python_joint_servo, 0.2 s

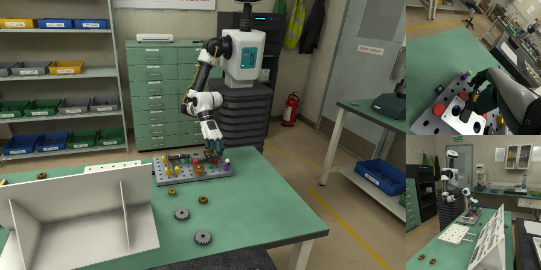R joints 9 24 116 26 -84 2, 471 -304 82, 0 0 -100, 99 17 0, 34, tips 15 22 124, 24 71 125, 6 71 125, -10 40 65, -21 40 59. Torso joints 352. Base. Camera 1344 -609 624, -86 25 -45, 26 96 3
arm.servo_j([0.159, 0.417, 2.025, 0.457, -1.459, 0.028])
arm.gripper.move(0.034)
arm.move_thumb(0.015, 0.022, 0.124)
arm.move_index(0.024, 0.071, 0.125)
arm.move_middle(0.006, 0.071, 0.125)
arm.move_ring(-0.010, 0.040, 0.065)
arm.move_little(-0.021, 0.040, 0.059)
torso.move(0.352)
base.move(0.000, 0.000, 0.000)

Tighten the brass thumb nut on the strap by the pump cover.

arm.servo_j([0.073, 0.498, 2.099, 0.505, -1.424, 0.092])
arm.gripper.move(0.033)
arm.move_thumb(0.015, 0.023, 0.124)
arm.move_ring(-0.010, 0.039, 0.065)
